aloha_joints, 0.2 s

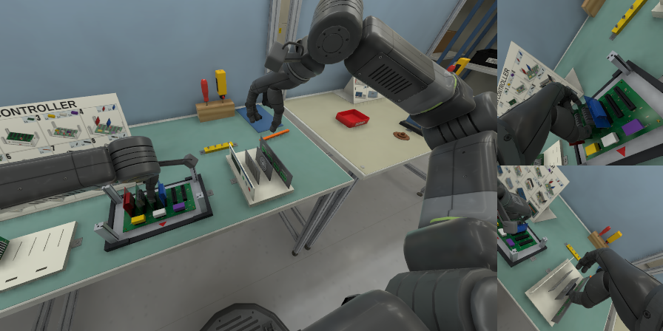R joints 106 61 -70 116 87 -85 37, 442 -221 270, 0 0 -100, 94 34 0, 46, tips 15 16 124, 24 77 125, 6 78 125, -10 40 66, -21 40 60. L joints 98 27 -98 109 53 -92 78, 501 97 88, 1 26 -97, -100 -1 -2, 30, tips 15 -15 124, 15 -78 126, 6 -43 73, -10 -41 64, -22 -40 57. Torso joints 270. Base. Camera 100 -33 503, 65 -29 -70, -38 -92 2
[1.717, 0.474, -1.703, 1.900, 0.922, -1.600, 1.367, 0.32, 0.015, -0.015, 0.124, 0.015, -0.078, 0.126, 0.006, -0.043, 0.073, -0.010, -0.041, 0.064, -0.022, -0.040, 0.057, 1.858, 1.056, -1.228, 2.022, 1.525, -1.484, 0.643, 0.48, 0.015, 0.016, 0.124, 0.024, 0.077, 0.125, 0.006, 0.078, 0.125, -0.010, 0.040, 0.066, -0.021, 0.040, 0.060, 0.270, 0.000, 0.000, 0.000]

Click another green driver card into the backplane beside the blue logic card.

[1.769, 0.506, -1.654, 1.913, 0.983, -1.631, 1.317, 0.31, 0.015, -0.016, 0.124, 0.015, -0.078, 0.126, 0.006, -0.043, 0.074, -0.010, -0.041, 0.064, -0.022, -0.040, 0.059, 1.858, 1.056, -1.228, 2.023, 1.525, -1.484, 0.643, 0.48, 0.015, 0.017, 0.124, 0.024, 0.077, 0.125, 0.006, 0.078, 0.125, -0.010, 0.040, 0.066, -0.021, 0.040, 0.060, 0.270, 0.000, 0.000, 0.000]
